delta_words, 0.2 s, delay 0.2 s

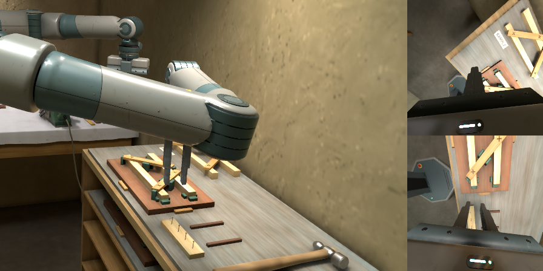R -28 465 1159, 0 100 0, 97 0 24, 31. L -218 407 1608, 0 100 0, 100 0 -6, 0. Base. Camera 582, 3 29 96, 100 -9 0

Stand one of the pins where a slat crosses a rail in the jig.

R right 6 down 32 near 66 tipnear 1 ccw 12 close 11 L up 1 near 1 tipaway 0 B500500500
